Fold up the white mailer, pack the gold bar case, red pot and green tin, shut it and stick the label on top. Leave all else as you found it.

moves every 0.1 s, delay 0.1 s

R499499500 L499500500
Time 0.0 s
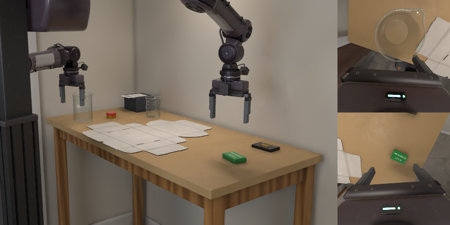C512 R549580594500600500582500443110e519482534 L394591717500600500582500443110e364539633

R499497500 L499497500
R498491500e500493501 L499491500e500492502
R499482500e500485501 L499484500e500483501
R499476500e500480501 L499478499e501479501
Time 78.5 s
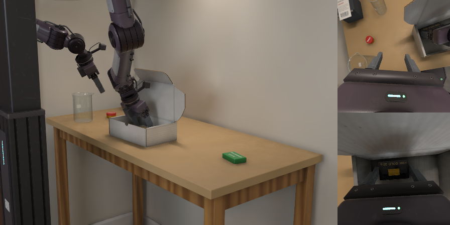C512 R476609671535588531567500426085e466511580 L429571695536587534535521409064e328486665

R500501499
hold
R500499499
hold
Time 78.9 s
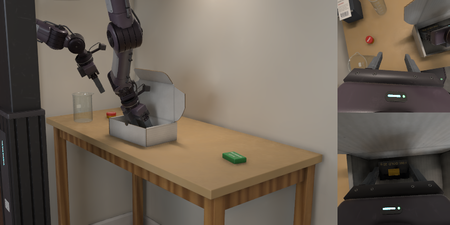C512 R476610671535588531567500426085e466511581 L429570695536587534535521409064e328486665

hold
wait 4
R500499498
hold
hold
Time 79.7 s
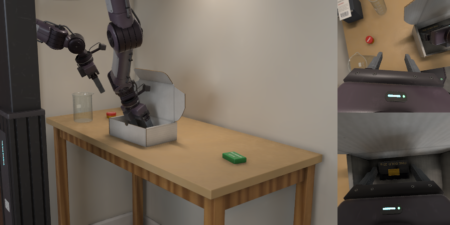C512 R476610671535588531567500426096e466511580 L429570695536587534535521409064e328486665

hold
R498482497 L501500505499492499506
R497464495500500500468e517500478 L502502513498483498500
R499450489500499499500e523498471 L503503519498476497500
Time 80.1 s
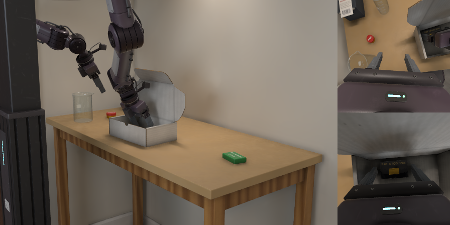C512 R475605671535588531567500426096e467511578 L429571697534587536543520412064e329487663

R503445481499498499500e526495467 L504502523497471497500
R514456466498494498500 L504502525497469497500
R526471451497491496500 L503502525497468496500
R532480443496490495500 L503501525497468496500
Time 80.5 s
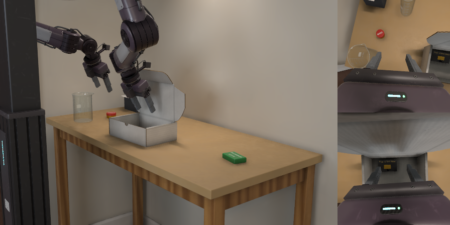C512 R481584657535588532573496432064e482507556 L431573709519587545581512443070e341499655

R533482442496489495500 L503500525496468497500
R532483442496489495500 L503500525496468497500
R533483442496489494500e522463448 L503500526497468497500
R531484444496489495500e521457452 L503502527497468497500
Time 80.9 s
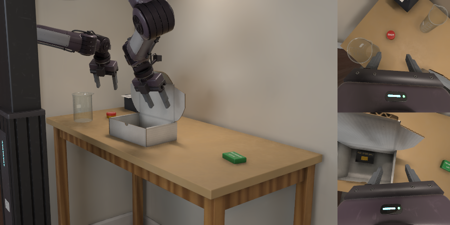C512 R495576632536587533583486445064e492494532 L433573721501589545599506487070e357508658

R530484448497490495500 L503507527497469497500
R524487457497492496500 L503514527497469496500
R516491469498495497500 L502522526497468496500
R508495483499497499500 L502531526497469497500
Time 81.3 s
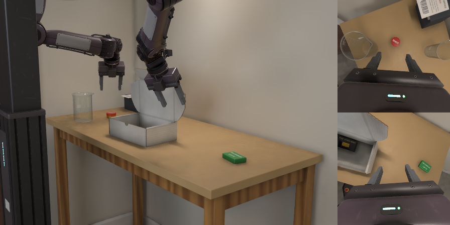C512 R506571614537587534587480456064e496480519 L435578731487592538596501529070e371512662

L502537525497472497500
L502536519497477497500
L501530513498484498500
L500517506499492499500
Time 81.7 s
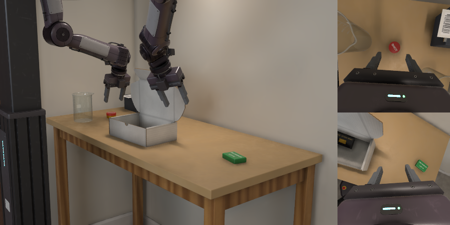C512 R507570612537587534588479458064e497476516 L436594741477594526575500566070e397512666

L499504501500498499500
hold
L498499500
hold
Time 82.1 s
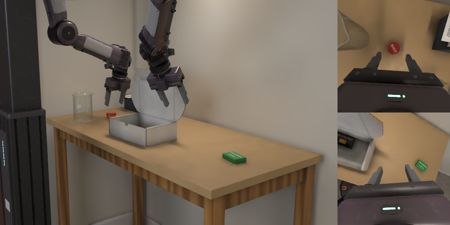C512 R507570612537587534588479458064e497476516 L436596742477594525574500567070e399512666

hold
R499500501
R499500501 L499500501
hold
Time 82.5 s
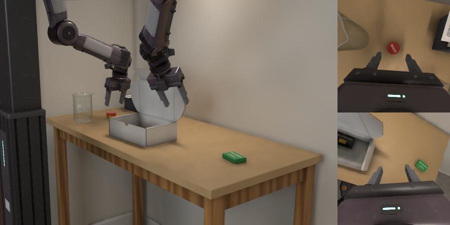C512 R507570612537587534588479458064e497476516 L436596742478594525574500567070e399512666

L499499500
hold
hold
L497506501
L495513502
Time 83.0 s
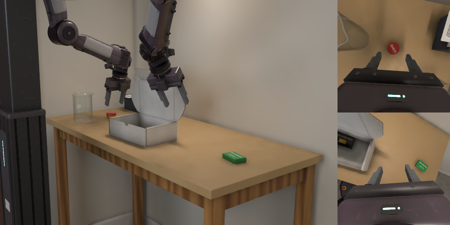C512 R507570612537587534588479458064e497476517 L436596742478594525574500567070e399512666

L494519503
L493523504
L493526504
L493524505500500500471
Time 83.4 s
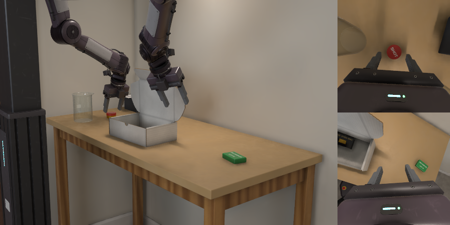C512 R507570612537587534588479458064e497476517 L434605744477594525574500567070e401511667

L495515504
L497506502
hold
hold
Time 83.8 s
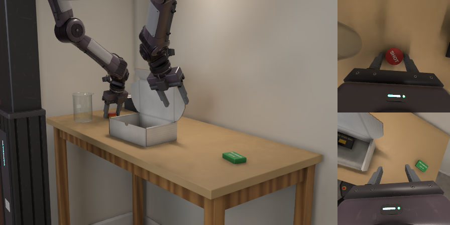C512 R507570612537587534588479458064e497476517 L432611745477594525574500567051e404510671

L499499499
hold
L499499500500500500494
L499499500
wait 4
L499498499
hold
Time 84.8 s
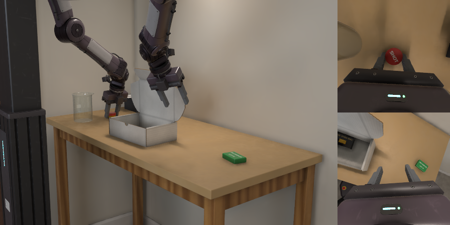C512 R507570612537587534588479458064e497476516 L432611745477594525574500567044e404510671

hold
L499499499
hold
L499497500
L499484500
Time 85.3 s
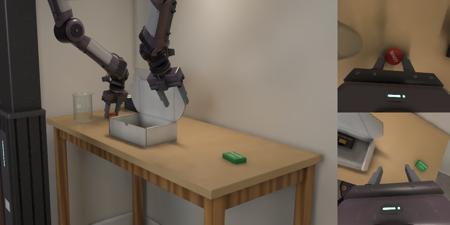C512 R507570612537587534588479458064e497476516 L432611745477594525574500567044e404510671

L500469499500502500500e483506490
R498499500 L506462494500512500500
L512461490500522500500
L516467487500528500500
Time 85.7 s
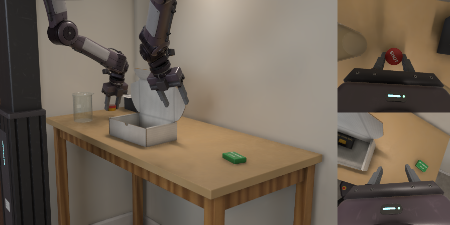C512 R507570612537587534588479458064e497477517 L433600744479594527579500561044e396513666

L517474486500530500500
L517478486500531500500
L517479485500531500500
L514481480500531500500
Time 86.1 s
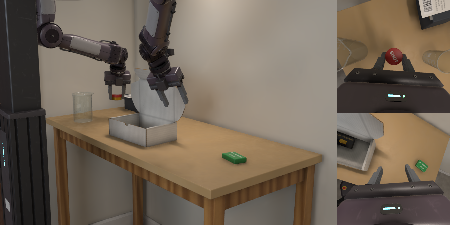C512 R507570612537587534588479458064e497477517 L441587738493594533598500521044e384514660

L509483474500531499500
L503486465500531499500
L499490457500530500500
L495495448500530500500
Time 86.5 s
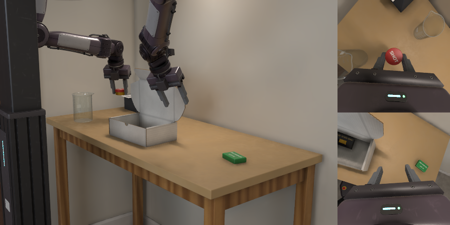C512 R507570612537587534588479458064e497477517 L445580727509594533597500474044e373513651

L493499442500529500500e462484475
L497503439500524499500
L505506439500520499500
L516509442500514500500
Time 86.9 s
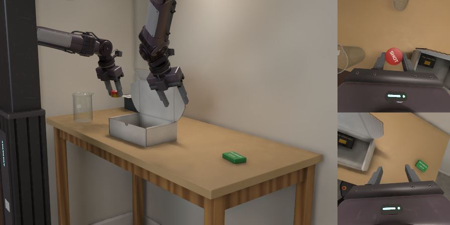C512 R507570612537587534588479458064e497477517 L444580698523594526575500434044e354505641

L524512445500508500500
L529513450500504500500
L530512455
L525509464
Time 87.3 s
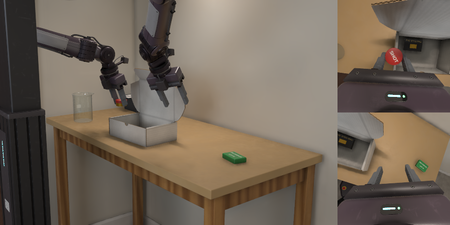C512 R507570612537587534588479458064e497477517 L453584678526594523567500426044e357507646

L518507474
L509504486
hold
hold
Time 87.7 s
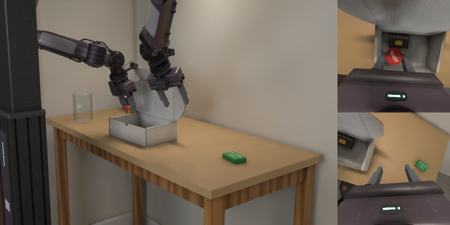C512 R507570612537587534588479458064e497477517 L462588666526594523567500426044e365510646

hold
hold
hold
L498508499
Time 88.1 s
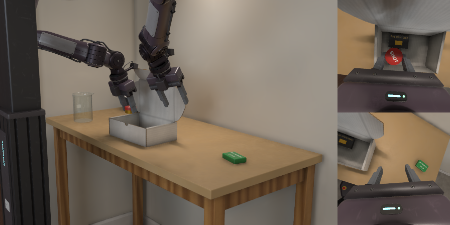C512 R507570612537587534588479458064e497477517 L462588666526594523567500426044e365510645

L496519499
L495528499
L495533500
L497535501
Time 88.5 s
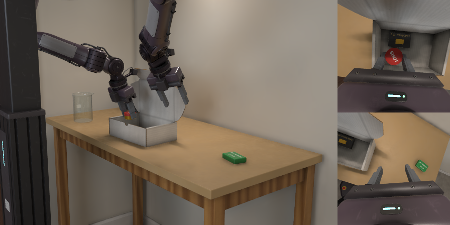C512 R507570612537587534588479458064e497477517 L461596665525594523567500426044e366510644

L499534501
L499522500
L499510500500499500511
hold
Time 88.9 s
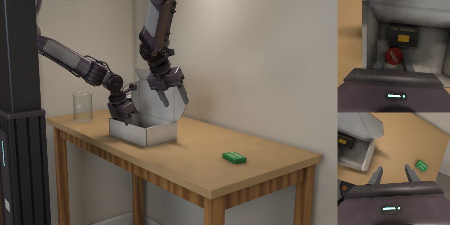C512 R507570612537587534588479458064e497477517 L461610666525594523567500426044e372511643

hold
hold
L498500500
hold
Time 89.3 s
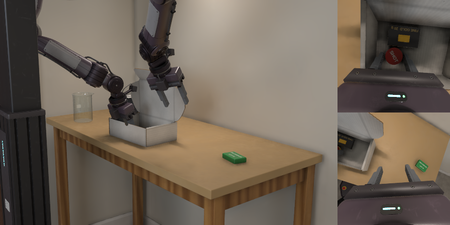C512 R507570612537587534588479458064e497477517 L461610666525594523568500426055e372512643

hold
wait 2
R511506493500506501534 L497484499
R525515485501512504500 L496467498
R536522479501517506500 L493454498500501500500
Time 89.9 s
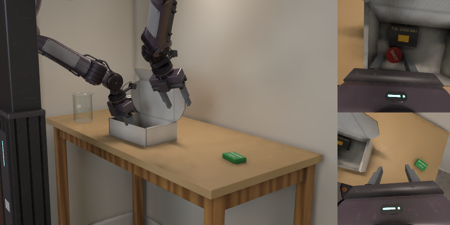C512 R511572610538587532586480452064e497477517 L460605665525594523568500426055e370511643

R543526475502521508500 L489447501501502500508
R546527473502523508500 L479452515504507500500
R546527472502523508500 L468463531507511500500
R545526474502522508500e503510511 L461472541509514500500e453479529
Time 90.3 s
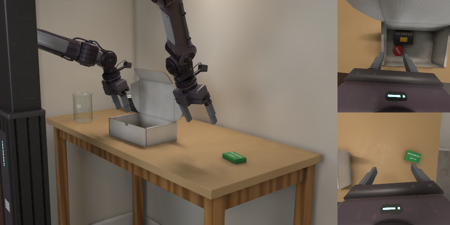C512 R530584599536590523568491427098e497478517 L454585669527593525562503422055e358508646

R542524476501521507500e504511514 L460476544510515500500
R534519480501517506500 L461477544510515500500
R524514485501512504500 L465479539509514500500
R513507492500506502500 L472483531507511500500
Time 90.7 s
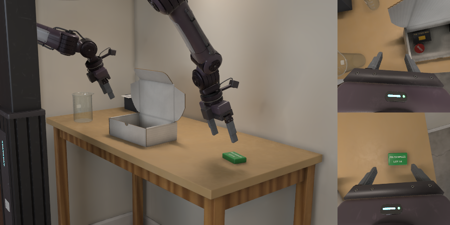C512 R547594589532594515545499411098e497482522 L437575688533589531543515411063e338496657

R503502498 L479487522506508499500
L488493512503505499500
hold
L499500501
